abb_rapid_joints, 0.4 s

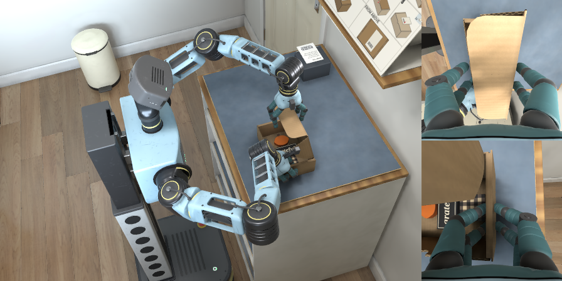R joints 110 48 -115 127 -117 63 0, 477 -122 56, 50 10 -86, 0 -99 -12, 3, tips 19 -10 130, 19 9 130, -19 11 130, -19 -8 130. L joints 122 4 -108 64 -55 92 55, 502 -8 210, 0 0 -100, 100 -1 0, 75, tips 18 46 132, 19 -45 131, -19 -45 131, -19 46 131. Torso joints 622. Base. Camera 93 -966 1422, 9 61 -78, 96 -26 -10
T_ROB_R: MoveAbsJ [109.8,47.5,-115.1,127.3,-116.8,63.4,-0.2], vmax, fine, tool0;
T_ROB_R: g_MoveTo 3.1;
T_ROB_R: Set_thumb [18.5,-10.0,130.2];
T_ROB_R: Set_index [18.6,9.3,129.8];
T_ROB_R: Set_middle [-18.6,11.4,130.2];
T_ROB_R: Set_ring [-18.6,-7.9,130.0];
T_ROB_L: MoveAbsJ [122.0,4.0,-108.2,64.0,-54.9,91.6,54.9], vmax, fine, tool0;
T_ROB_L: g_MoveTo 75.3;
T_ROB_L: Set_thumb [18.4,46.2,131.5];
T_ROB_L: Set_index [18.6,-45.4,131.4];
T_ROB_L: Set_middle [-18.6,-45.4,131.3];
T_ROB_L: Set_ring [-18.6,46.3,130.9];
Set_torso [621.8];
Set_base [0.0,0.0,0.0];

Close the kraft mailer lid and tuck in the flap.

T_ROB_R: MoveAbsJ [110.3,47.8,-114.6,127.4,-115.6,63.8,-0.7], vmax, fine, tool0;
T_ROB_R: g_MoveTo 8.0;
T_ROB_R: Set_thumb [18.5,-13.5,130.4];
T_ROB_R: Set_index [18.6,12.8,130.0];
T_ROB_R: Set_middle [-18.6,14.9,130.3];
T_ROB_R: Set_ring [-18.6,-11.4,130.3];
T_ROB_L: MoveAbsJ [122.1,4.1,-108.2,64.2,-54.9,91.7,55.0], vmax, fine, tool0;
T_ROB_L: g_MoveTo 60.1;
T_ROB_L: Set_thumb [18.4,40.2,131.5];
T_ROB_L: Set_index [18.6,-36.3,131.4];
T_ROB_L: Set_middle [-18.6,-36.2,131.3];
T_ROB_L: Set_ring [-18.6,35.2,131.0];
Set_base [0.0,-0.1,0.0];
